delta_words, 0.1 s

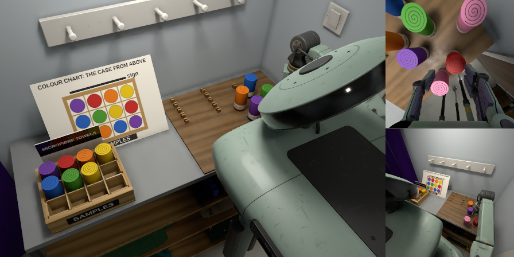R 366 773 870, -1 100 -1, 96 0 -29, 64. Base. Camera 1709, 2 73 69, 100 -2 0

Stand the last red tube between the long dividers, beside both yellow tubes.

R right 17 down 1 away 8 tipaway 0
